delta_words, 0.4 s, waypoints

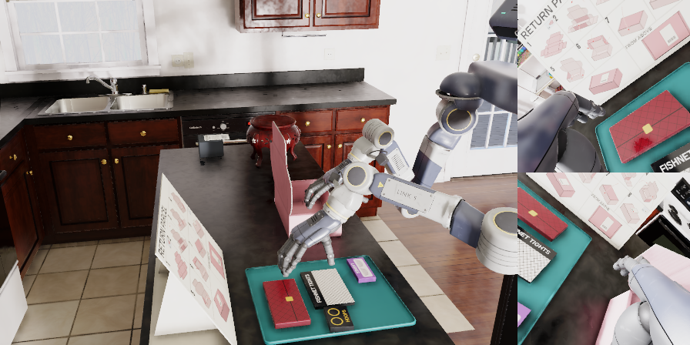R 215 608 1244, 0 100 0, -99 0 -17, 96, tips 15 -36 106, 21 130 107, 4 130 108, -13 131 105, -31 125 83. L 102 607 950, 1 100 0, 99 -1 16, 95, tips 15 9 123, 21 -98 126, 4 -104 125, -13 -104 122, -28 -101 104. Base. Camera 750, -1 37 93, 100 2 0

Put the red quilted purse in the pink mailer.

R right 0t500500500i500500501m500500501r500500500l500500500 L left 48 down 40 away 34 tipleft 1 close 1t500500500i500496498m500501499r500500500l500498500 B500500500
